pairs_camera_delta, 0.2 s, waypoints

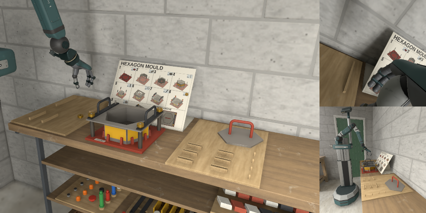R -362 -103 1301, -12 89 44, 70 -24 67, 36, tips 15 21 124, 21 72 125, 5 72 125. Base. Camera 553, 3 -94 -35

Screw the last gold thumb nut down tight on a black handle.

position x=-24 y=+16 z=+14 rotation rx=-0.6 ry=-2.9 rz=-1.0 grip=+1 thumb thumb_x=+0 thumb_y=+0 thumb_z=+0 index index_x=-1 index_y=+0 index_z=+0 middle middle_x=+0 middle_y=+0 middle_z=+0 | base forward=+0 left=+0 turn_left=+0.0
